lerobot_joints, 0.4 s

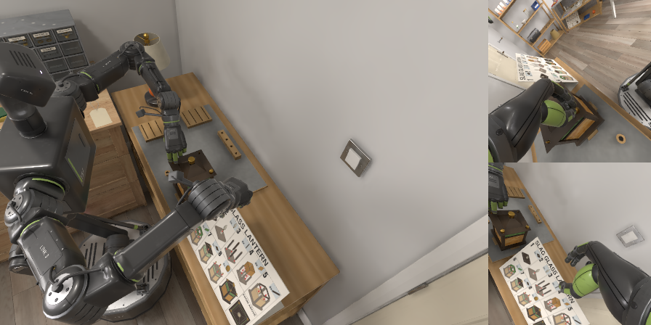R joints 121 55 -99 82 -61 74 159, 522 -261 433, 0 1 -100, 65 76 1, 41, tips 15 19 124, 24 75 126, 6 75 125, -10 41 66, -22 39 59. L joints 90 54 -94 122 101 -51 -22, 365 97 215, 0 0 -100, -8 100 0, 0, tips 16 -43 122, 23 -54 124, 6 -55 124, -10 -43 56, -22 -42 51. Torso joints 432. Base. Camera 443 -654 1130, 17 60 -78, 98 -17 8
{"right_j1.pos": 120.7, "right_j2.pos": 54.8, "right_j3.pos": -98.7, "right_j4.pos": 82.1, "right_j5.pos": -61.1, "right_j6.pos": 73.7, "right_j7.pos": 159.3, "right_grip.pos": 43, "right_thumb_x.pos": 15.0, "right_thumb_y.pos": 18.7, "right_thumb_z.pos": 124.3, "right_index_x.pos": 24.1, "right_index_y.pos": 74.7, "right_index_z.pos": 125.6, "right_middle_x.pos": 6.2, "right_middle_y.pos": 74.8, "right_middle_z.pos": 125.1, "right_ring_x.pos": -9.8, "right_ring_y.pos": 40.7, "right_ring_z.pos": 65.5, "right_little_x.pos": -21.7, "right_little_y.pos": 39.2, "right_little_z.pos": 59.2, "left_j1.pos": 90.2, "left_j2.pos": 54.4, "left_j3.pos": -94.2, "left_j4.pos": 122.2, "left_j5.pos": 101.2, "left_j6.pos": -51.5, "left_j7.pos": -22.4, "left_grip.pos": 0, "left_thumb_x.pos": 16.0, "left_thumb_y.pos": -42.8, "left_thumb_z.pos": 122.3, "left_index_x.pos": 23.0, "left_index_y.pos": -54.1, "left_index_z.pos": 124.4, "left_middle_x.pos": 5.9, "left_middle_y.pos": -55.4, "left_middle_z.pos": 124.0, "left_ring_x.pos": -10.4, "left_ring_y.pos": -42.7, "left_ring_z.pos": 56.3, "left_little_x.pos": -21.9, "left_little_y.pos": -41.6, "left_little_z.pos": 51.3, "t1.pos": 432.1, "forward.pos": 0.0, "left.pos": 0.0, "turn_left.pos": 0.0}

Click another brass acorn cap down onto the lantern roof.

{"right_j1.pos": 120.7, "right_j2.pos": 54.7, "right_j3.pos": -98.7, "right_j4.pos": 82.0, "right_j5.pos": -61.1, "right_j6.pos": 73.7, "right_j7.pos": 159.3, "right_grip.pos": 43, "right_thumb_x.pos": 14.5, "right_thumb_y.pos": 18.9, "right_thumb_z.pos": 124.3, "right_index_x.pos": 24.2, "right_index_y.pos": 75.4, "right_index_z.pos": 125.6, "right_middle_x.pos": 6.1, "right_middle_y.pos": 74.9, "right_middle_z.pos": 125.1, "right_ring_x.pos": -9.8, "right_ring_y.pos": 40.7, "right_ring_z.pos": 65.6, "right_little_x.pos": -21.1, "right_little_y.pos": 39.3, "right_little_z.pos": 58.4, "left_j1.pos": 89.5, "left_j2.pos": 54.3, "left_j3.pos": -94.5, "left_j4.pos": 122.1, "left_j5.pos": 100.6, "left_j6.pos": -51.1, "left_j7.pos": -22.5, "left_grip.pos": 0, "left_thumb_x.pos": 16.0, "left_thumb_y.pos": -45.7, "left_thumb_z.pos": 121.3, "left_index_x.pos": 22.8, "left_index_y.pos": -53.0, "left_index_z.pos": 124.0, "left_middle_x.pos": 5.5, "left_middle_y.pos": -53.8, "left_middle_z.pos": 123.4, "left_ring_x.pos": -10.7, "left_ring_y.pos": -42.6, "left_ring_z.pos": 56.4, "left_little_x.pos": -21.5, "left_little_y.pos": -41.4, "left_little_z.pos": 51.5, "t1.pos": 432.0, "forward.pos": 0.0, "left.pos": 0.0, "turn_left.pos": 0.0}
